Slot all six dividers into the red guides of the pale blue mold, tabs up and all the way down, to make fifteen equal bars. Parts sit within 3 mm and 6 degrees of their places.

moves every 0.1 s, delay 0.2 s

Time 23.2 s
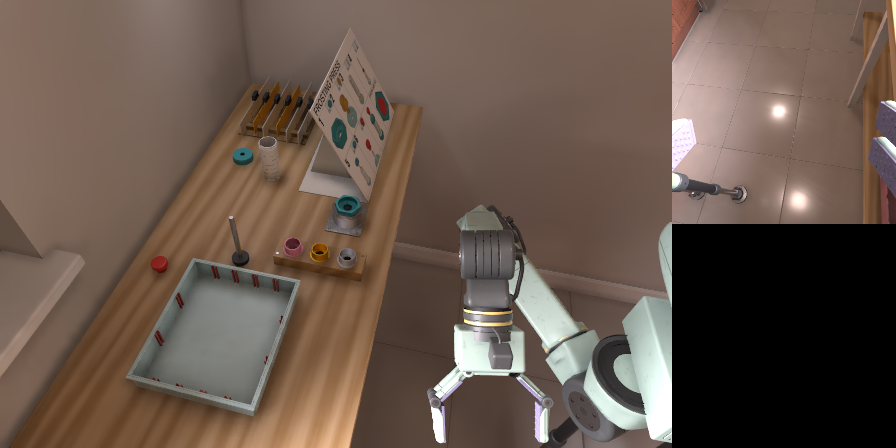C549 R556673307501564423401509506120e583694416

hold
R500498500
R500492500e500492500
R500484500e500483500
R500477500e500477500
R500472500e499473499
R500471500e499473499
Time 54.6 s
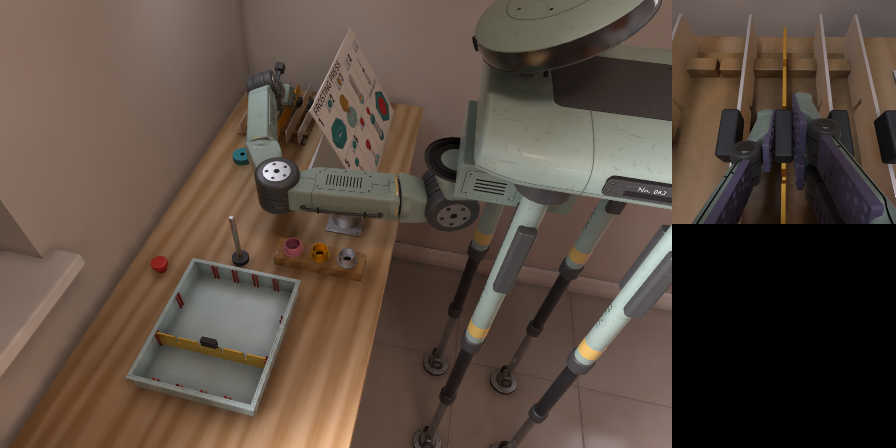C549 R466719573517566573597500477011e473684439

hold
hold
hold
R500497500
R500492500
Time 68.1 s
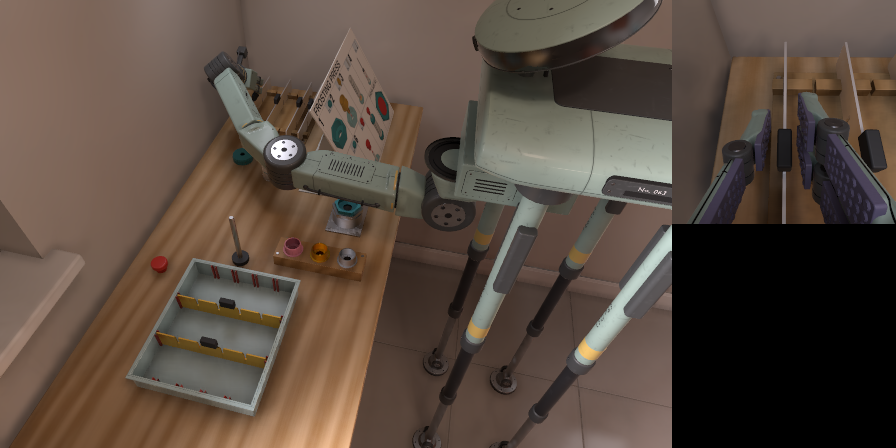C549 R440713580517565574597501477020e476685457

R500510499
R500504500
hold
R500500500500500500480
hold
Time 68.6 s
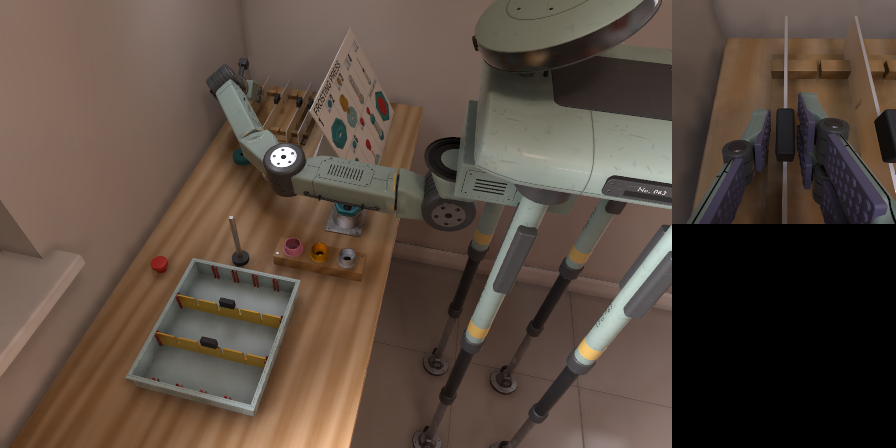C549 R440719579517565574597501477020e476687457

hold
hold
hold
hold
hold
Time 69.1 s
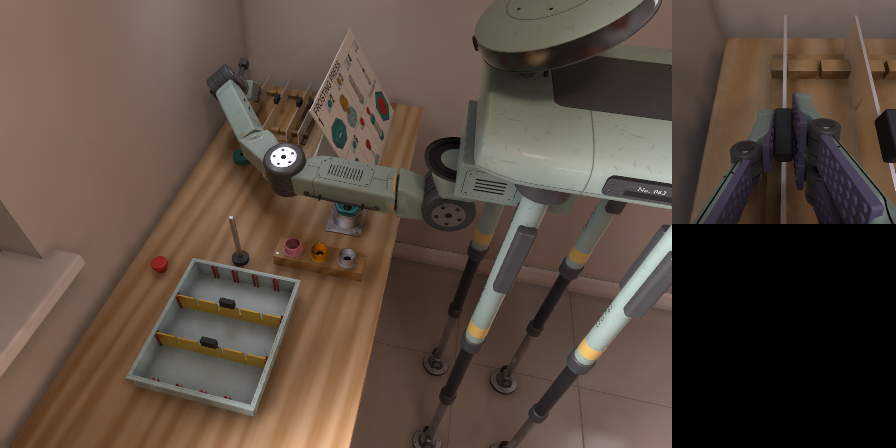C549 R440719579517565574597501477011e476688456

hold
R500499500
R500496500
R500491501
R500483500
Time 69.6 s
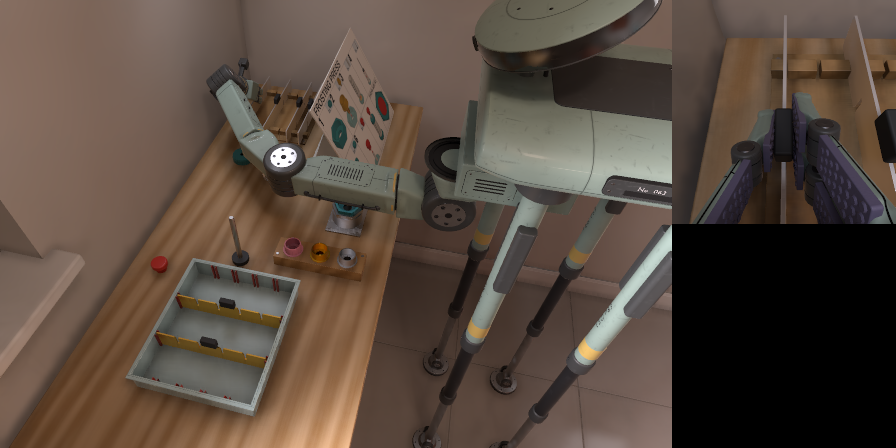C549 R440719579517565574597501477011e476687456

R500475500
R500468500
R500464500
R501469500
R501475500
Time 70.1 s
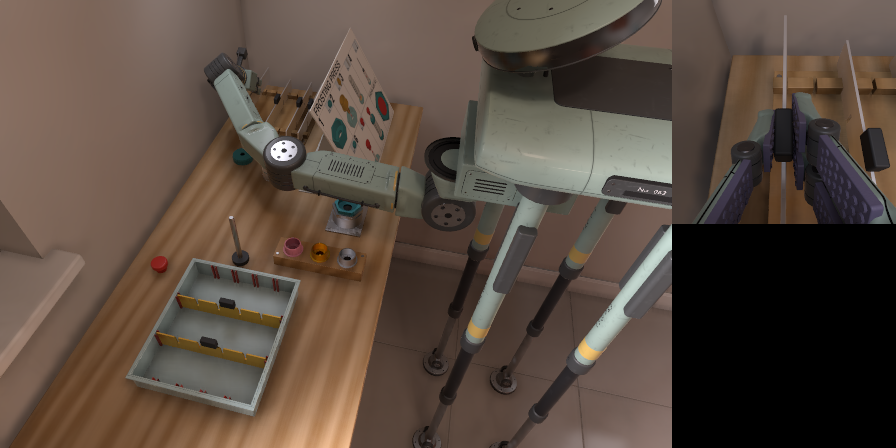C549 R440707579517565574597501477011e476680458

R500487500
hold
hold
hold
hold
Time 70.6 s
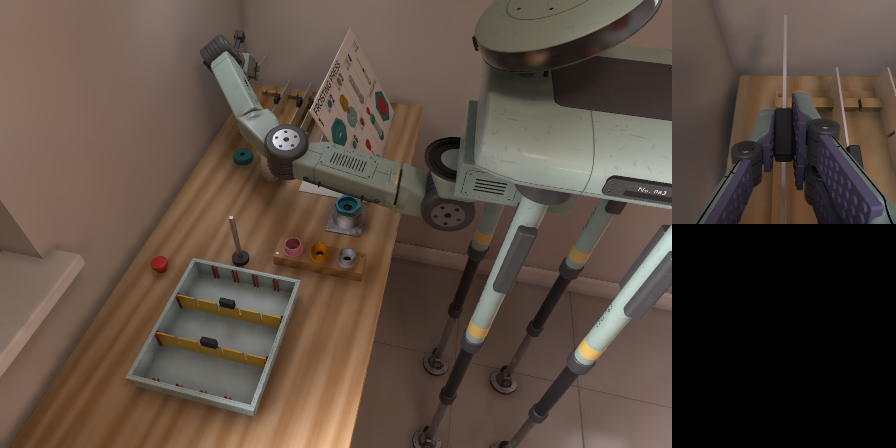C549 R440699579517565574597501477011e477677459

R500493500500498500500
R500484499500495500500
R501470494500489500500
R501459488500485500500
R501453479500482500500e500459465
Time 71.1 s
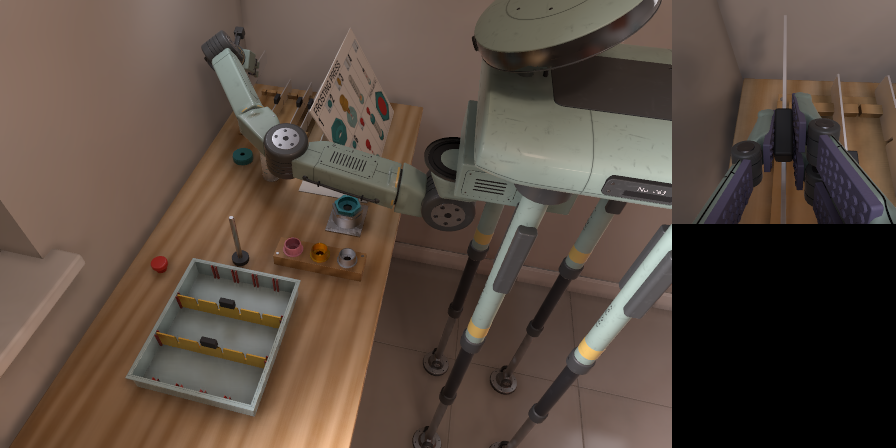C549 R440693579511565576599501485011e476673455

R502452472500480499500
R502457465500480499500
R503462459500480499500e510462456
R504468455500480500500e509476456
R505472453499480500500e507489459
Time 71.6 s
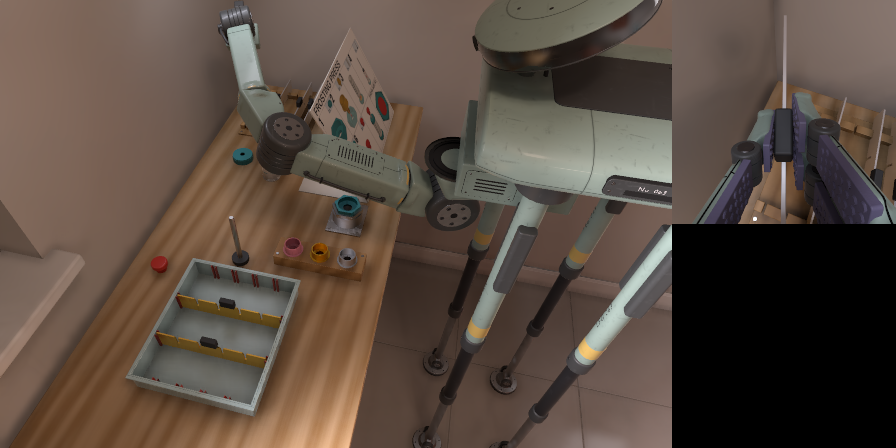C549 R441670563485564575598500520011e479651434

R505475451499481499500e504498464
R504477449500480499500e503504466
R504480447500479500500e502509469
R504482446500479500500e504506471
R504484446500480499500e510497470
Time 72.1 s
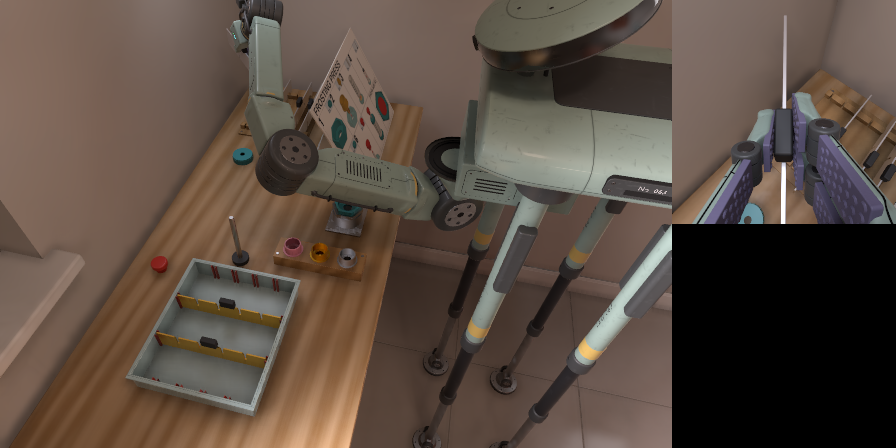C549 R444657537459564565584501554011e482650414

R504487445499480499500e510498472
R504489444499479499500e511497473
R504490443499479499500e513495472
R504492443499479500500e510501476
R505494443500479500500e511502477
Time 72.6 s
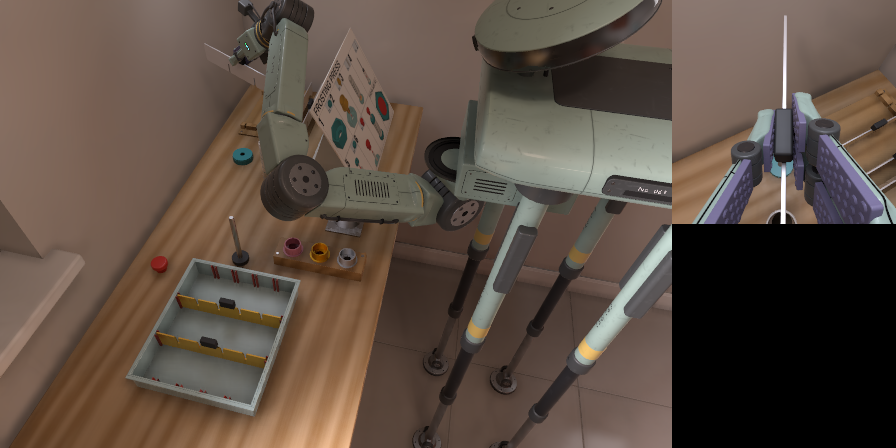C549 R446651509439564546560500580011e487648399

R505496442500479499500e515498475
R505497443499479499500
R505498443499479499500
R505500442500479499500
R506501441500479499500e528492472
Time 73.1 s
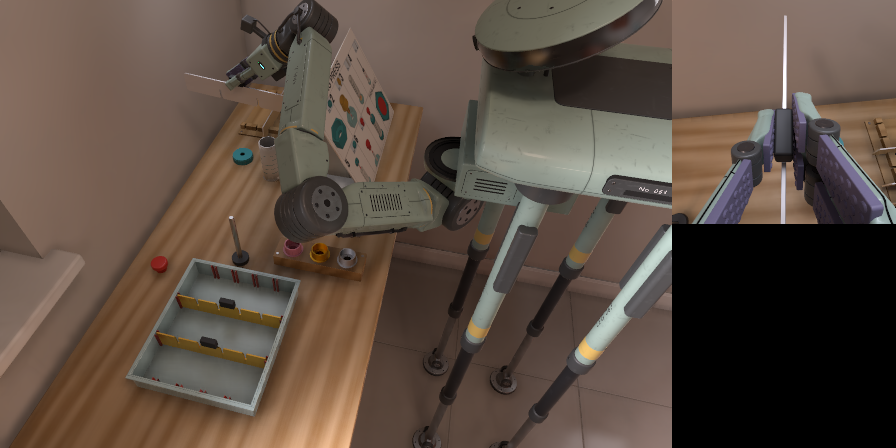C549 R449649480426564521527500596011e496647385

R506502442499479499500e529491474
R506504441499479499500
R506505442500479499500
R506507443500479499500
R506508443500479499500e532495479
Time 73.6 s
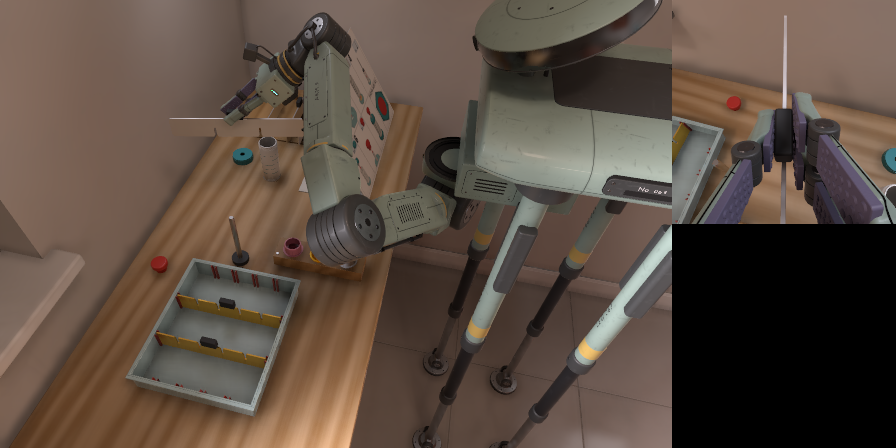C549 R452650450424564493491500600011e510645371

R506510442500479500500e539491480
R506512444500479500500
R507515444500479499500
R506516446500479499500
R507518447500479500500
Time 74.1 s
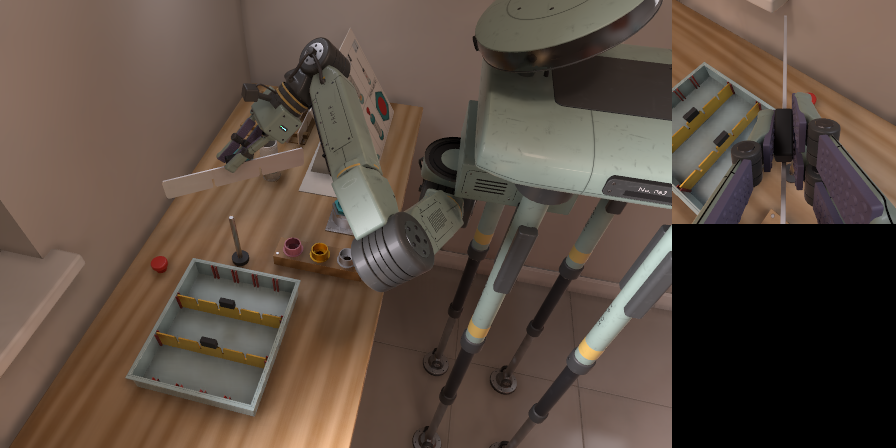C549 R456656420432564466455500589011e527644360

R507521448499480500500
R506524449499480500500e523503490
R506528451500479499500e521501492
R507531455500480500500
R506535457500479500500e513503494
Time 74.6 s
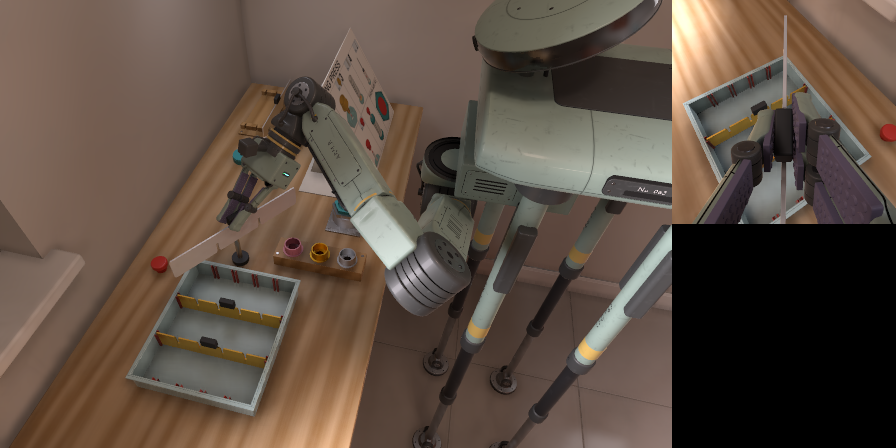C549 R459668394449564443426500567011e539646354

R505540463500480500500e505502498
R505544467500479500500
R504546477500481500500e489505501
R503545484501483500500e484506503
R502533493501488500500e485505503
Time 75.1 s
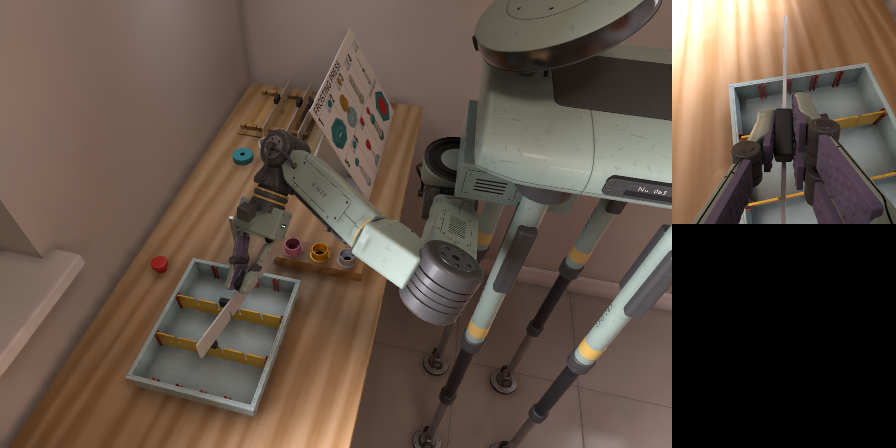C549 R462689375473564428407500536011e540649353

R501521498500492500500e489499504
R500510500500496500500e494495504
hold
hold
hold
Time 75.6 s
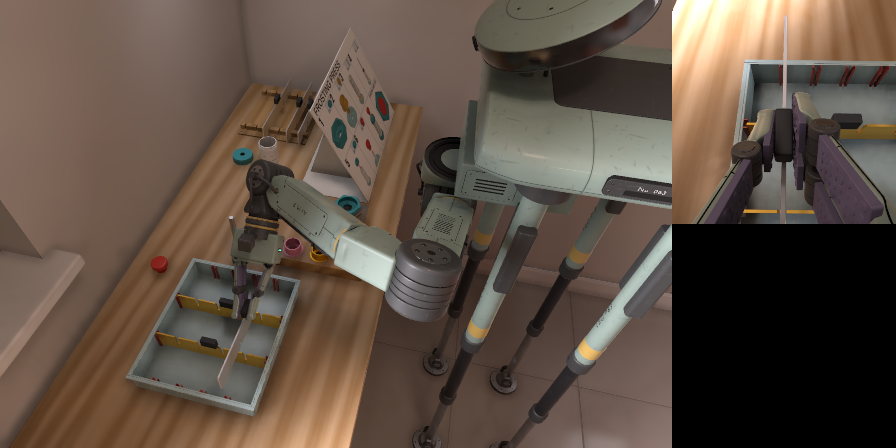C549 R462700373482564425403500523011e535649354

R501508499
R502516499
R501518499
R500514500
R500511500
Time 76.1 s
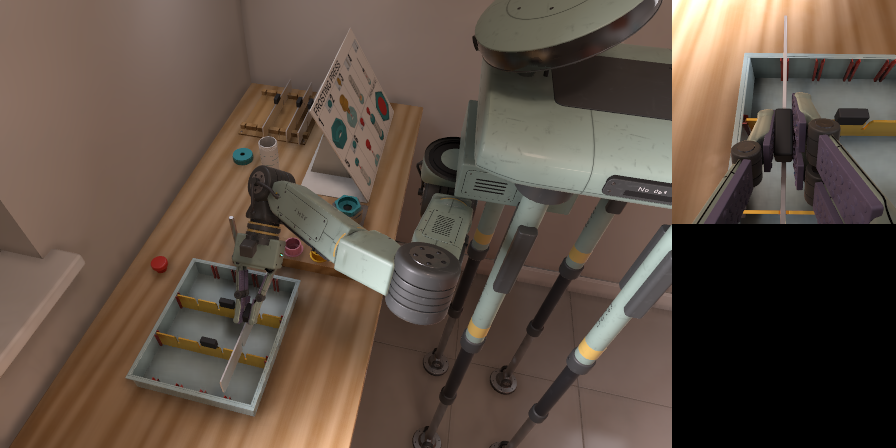C549 R462705372482564425403500523011e535651354

R500509500
R500508500
R500508500
R500510500
R500513500
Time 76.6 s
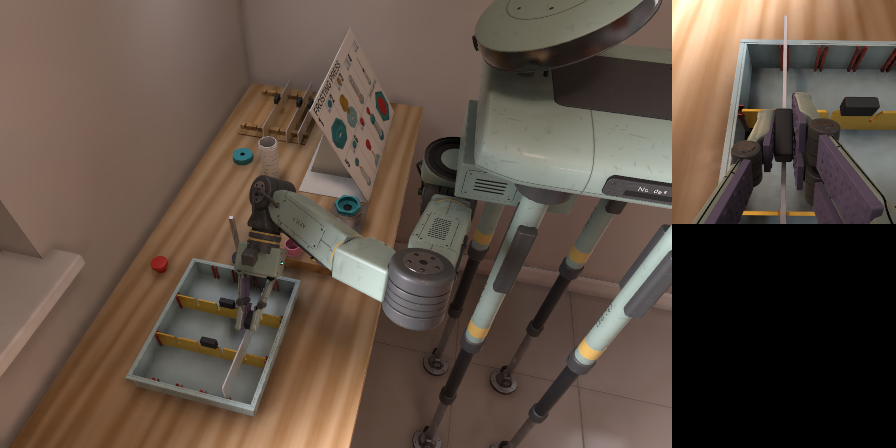C549 R462710372482564425403500523011e534653353

R500516499
R500518498
R499517498e499504499
R499518498e498499501
R500508499500500500500e498492504
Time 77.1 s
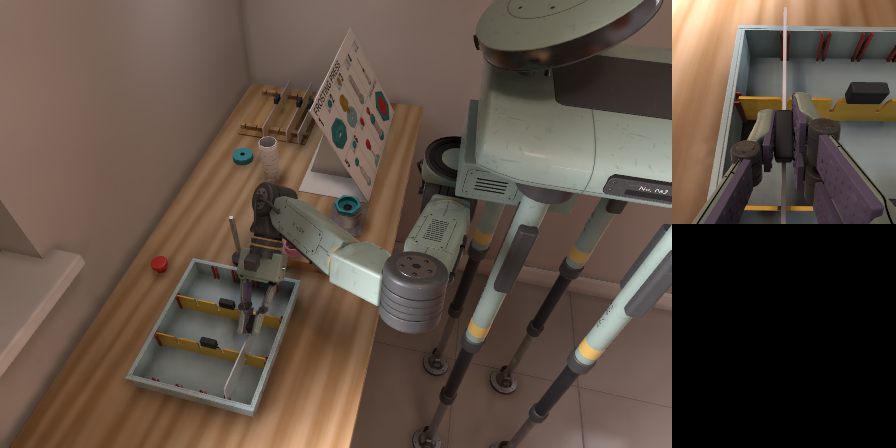C549 R462717373482565426403500523011e532656353

R500505499500500500510e498491504
R500504500500500500509e499494503
hold
hold
hold
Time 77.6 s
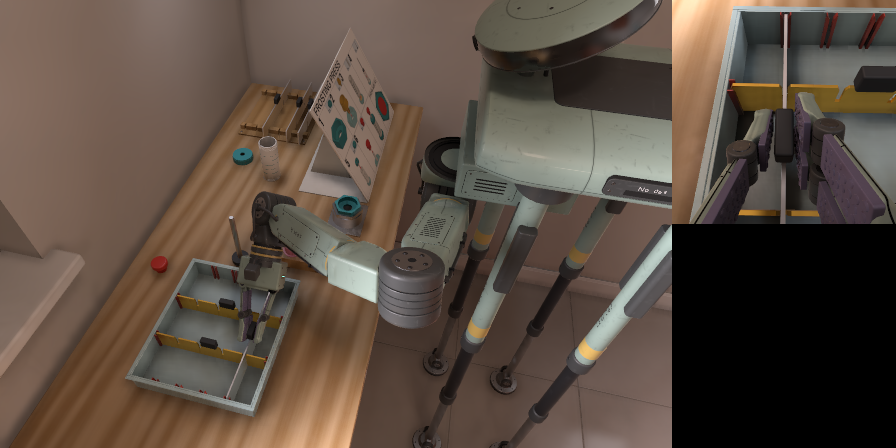C549 R462720372483565426403500523020e531653354

hold
R500492500
R500483500
R500469500500501500500e510492499
R500459502500504500500e514497496
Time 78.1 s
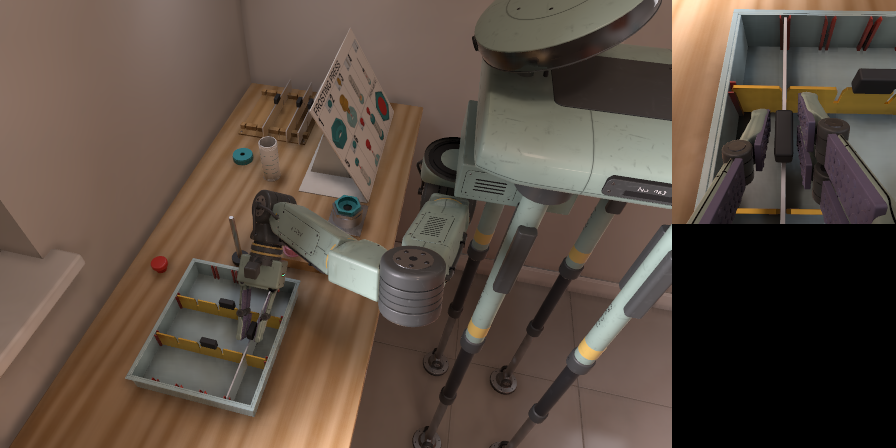C549 R462716372482565426403500523020e532651354

R499453508500510500500e519496495
R499454516500517500500e520496496
R498457526500520499500e516493498
R498462534500521499500e509492501
R497468541500521499500e498498501
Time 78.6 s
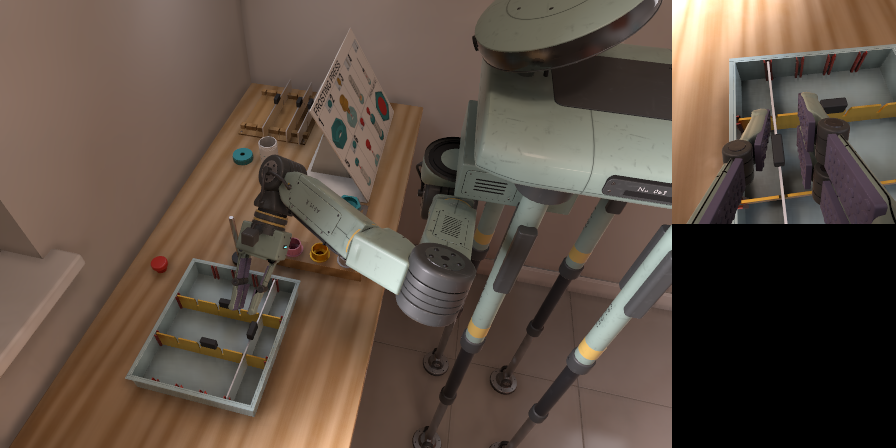C549 R462694379468565432410500543020e541649353

R497472545500521500500e491501502
R497477547501520500500
R498480548501520499500
R497481550501521499500
R497484551500521499500
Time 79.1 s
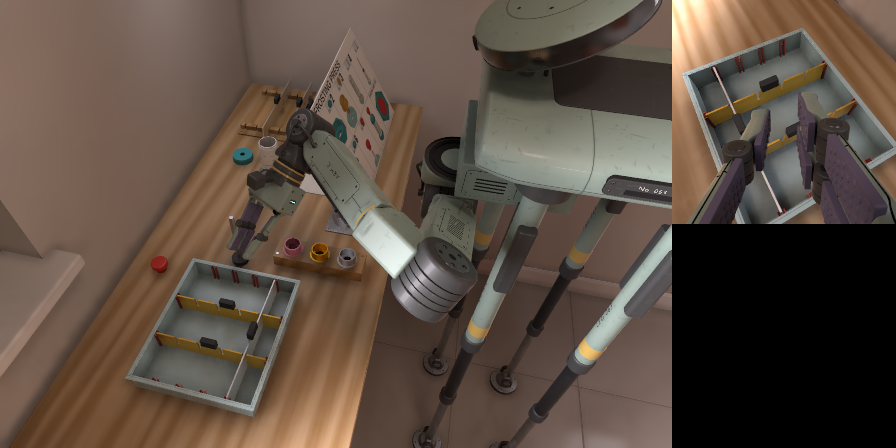C549 R461680401446566448431500572020e537647354

R497486551500521499500
R498488552501521499500
R498489552501521500500
R498490553501521500500
R498492553501521499500
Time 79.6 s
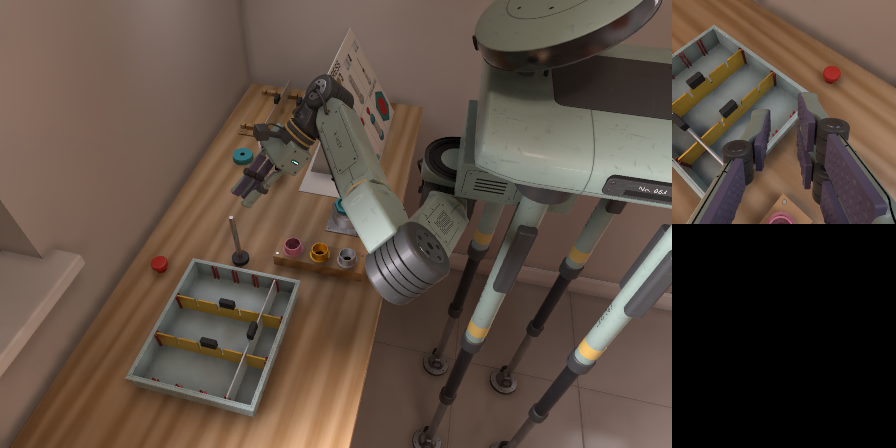C549 R460672428432567471462500592020e527645360

R498492553500521499500
R498494553500521499500
R498495552501520499500
R498496553501521499500e471507518
R498496553501521500500e461519522
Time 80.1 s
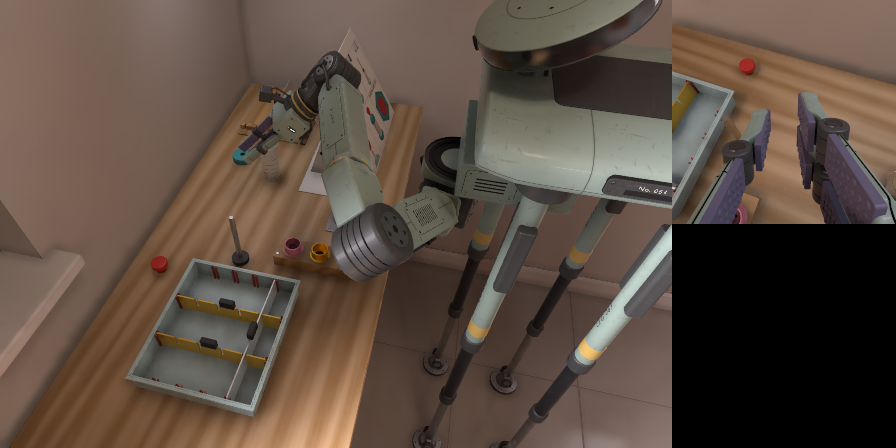C549 R459668455427568497497501600020e515643368

R499498552500520500500e462519524
R499499552500521499500e469513524
R499499553500521499500e475508524
R499500552500521499500
R499501553500521500500
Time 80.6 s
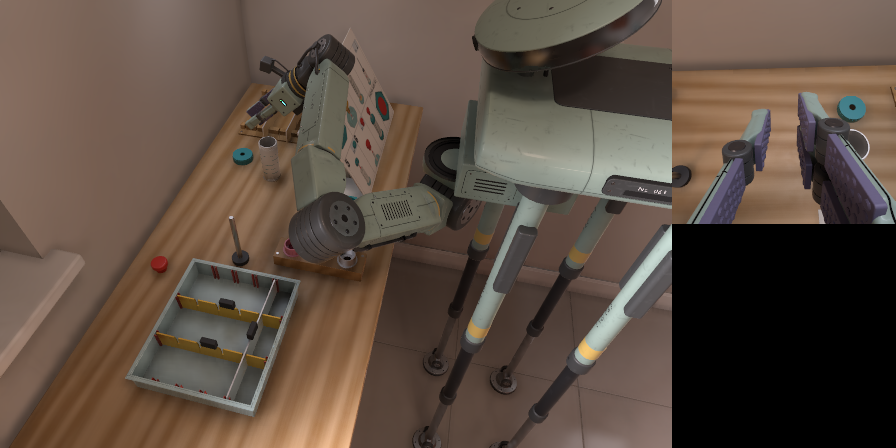C549 R458667482432570524534501594020e498649381

R499502553501521500500
R499503551501520499500
R499504551500520499500
R499506553500521500500
R499507551500521500500
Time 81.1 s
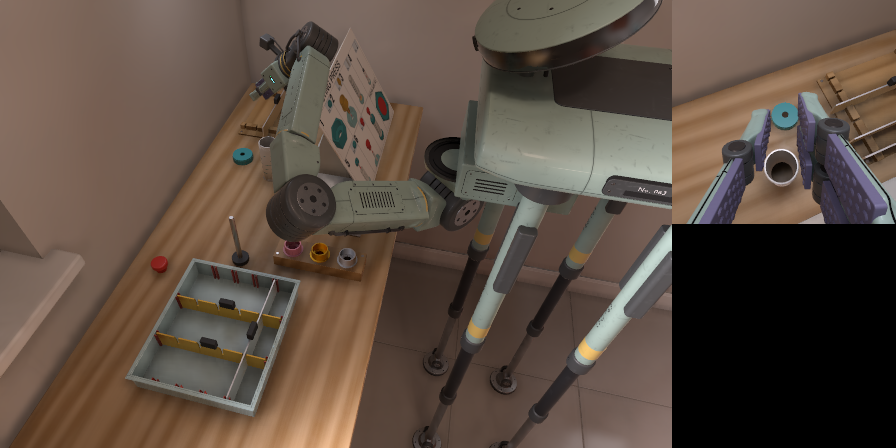C549 R458668510447571546565500576020e487653396

R499507551500521500500
R499509551500520500500
R500511551500520500500
R500513551500521499500
R499515549500520500500
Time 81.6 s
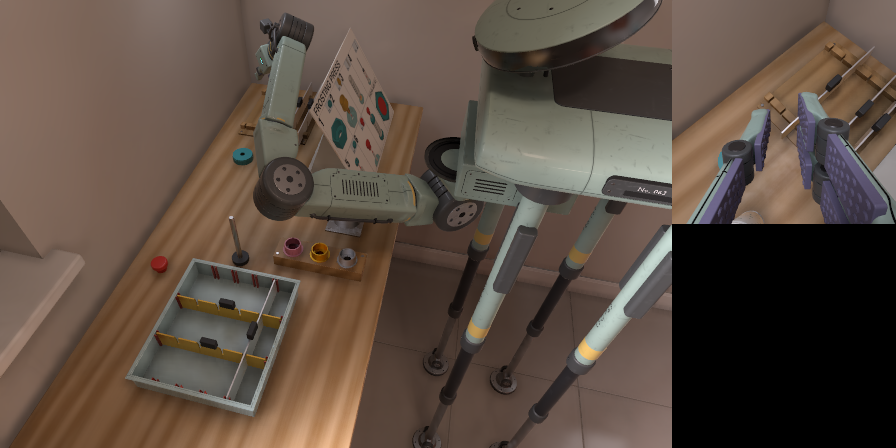C549 R458673537467572561588501547020e478660415

R499517548500520500500
R499520547500520500500
R499523546500521500500
R499529542500521500500
R499534538500520500500
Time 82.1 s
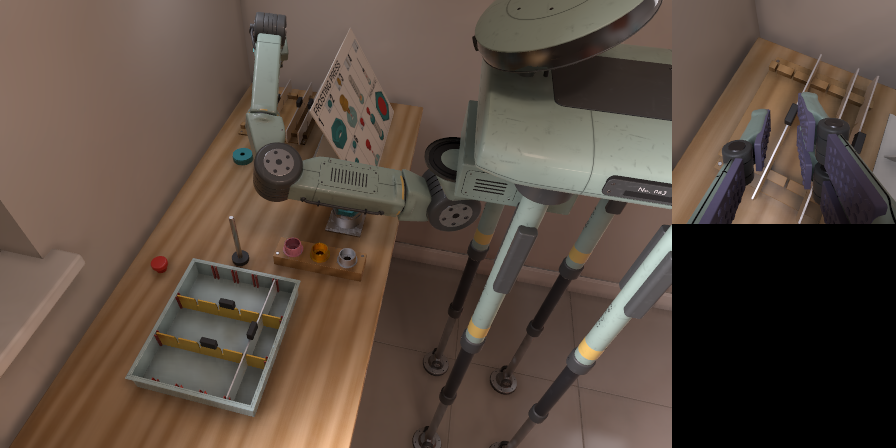C549 R458682562492573568599500512020e474670436

R499537530500519500500
R500538522500517500500
R500530511500512500500
R500521504500508500500
R500510500500504501500
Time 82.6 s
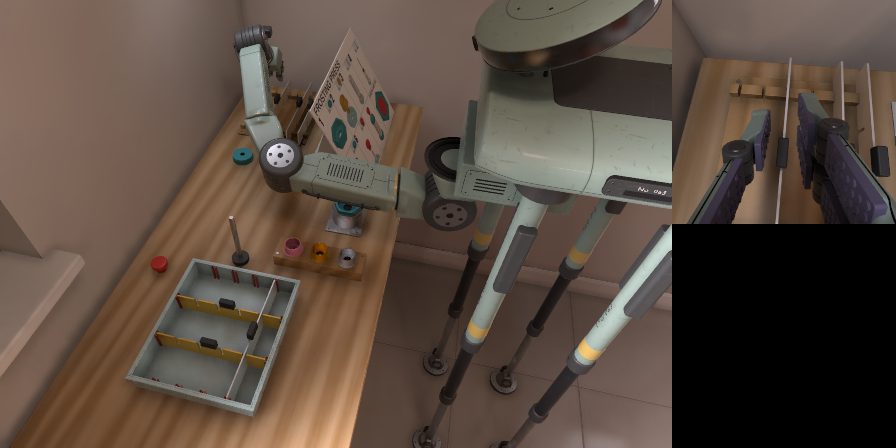C549 R458699576514573566598500480020e475682453

hold
R499500500
hold
R500501500
R500509499
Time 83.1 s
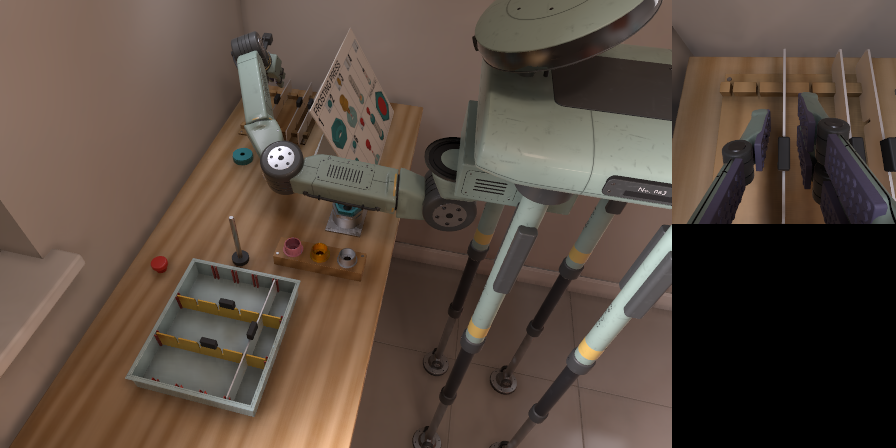C549 R458702576516574566597500477020e475683453

R499518499
R499526499
R500529500e500520498
R500526500
R500521500
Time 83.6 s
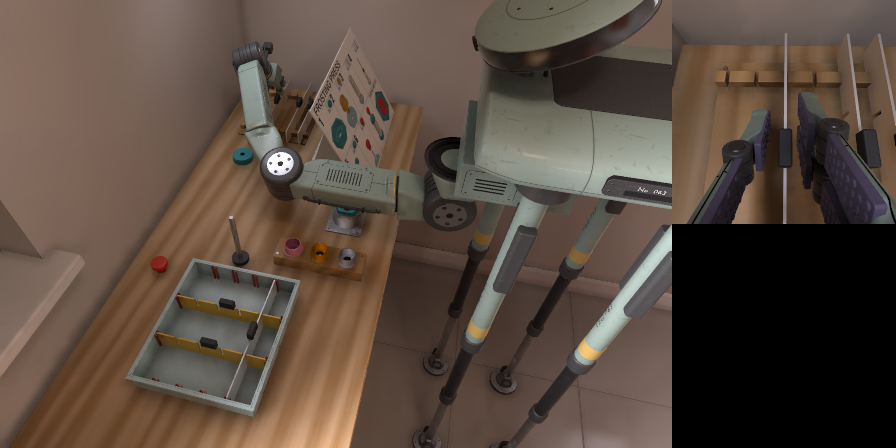C549 R458711576515574566597500477020e475689452

R500514500
R500510500
hold
hold
hold
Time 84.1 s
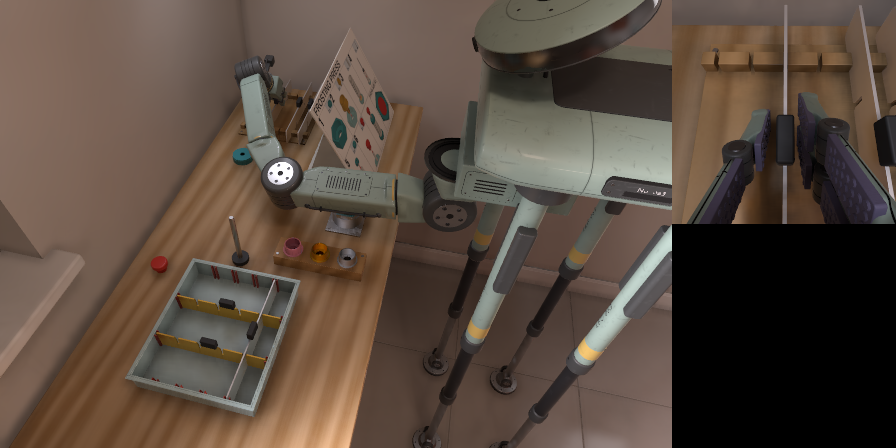C549 R458719576515574566597500477020e475693451

R500500500500500499480
hold
hold
hold
hold
hold
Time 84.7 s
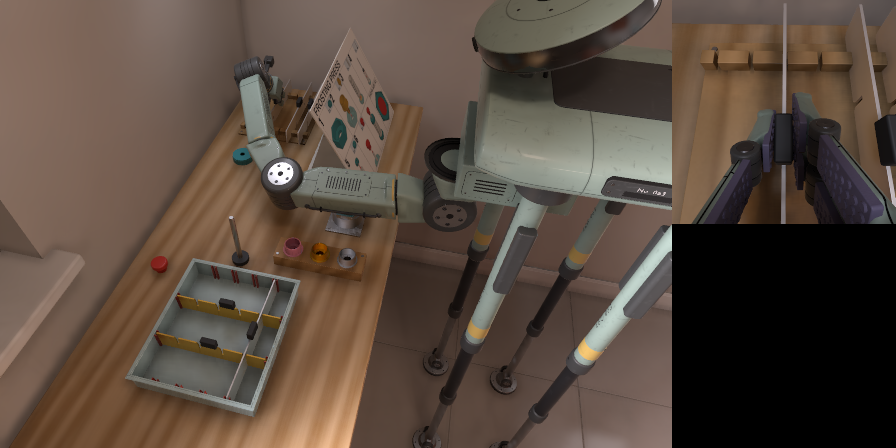C549 R458719576516573566597500477011e475693451

hold
hold
R500498500
R500495500
R500487500
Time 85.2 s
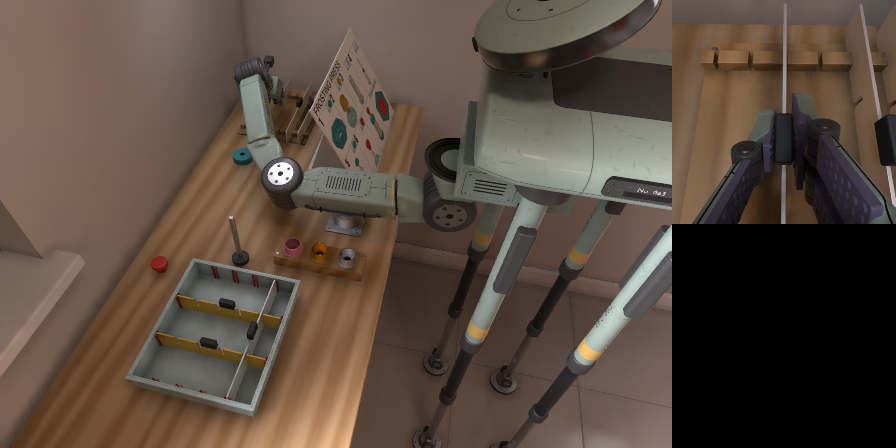C549 R458719576516573566597500477011e475693451

R500479500
R500471500
R501465500
R501465500
R501471500
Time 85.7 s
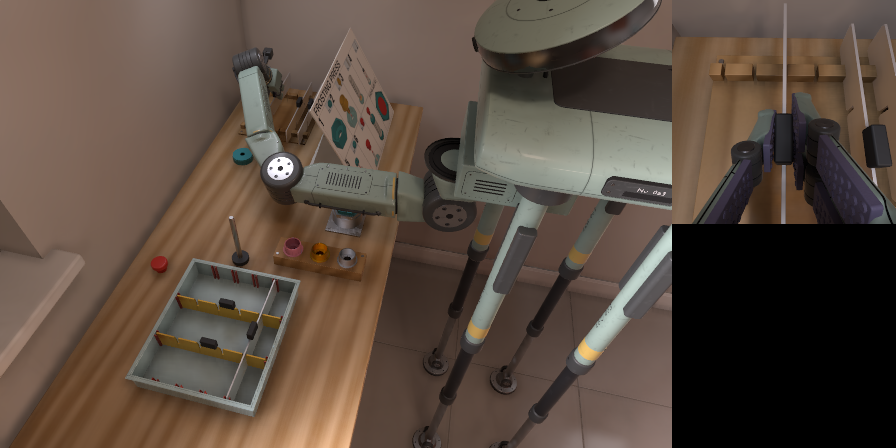C549 R457709576516573566597499477011e475687453

R500481500
R499491500
hold
R500500500
hold
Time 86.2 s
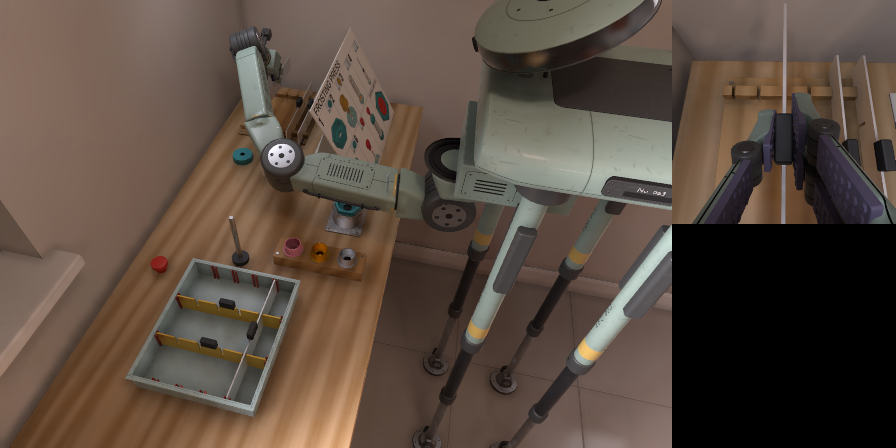C549 R458698576516573566597500477011e475682454

R500497499501499500500
R500492498501496500500
R499483493500492500500
R499474484499487501500
R498470473500484500500
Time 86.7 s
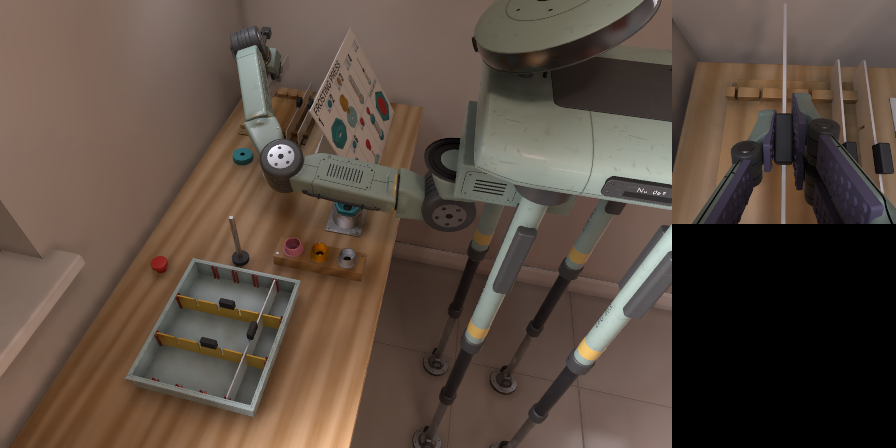C549 R457695575512573567598500483011e475680452

R498472464500481500500
R497477458500480500500
R498482456500480500500e501483457
R497484453500480499500e503486456
R498486453500480499500
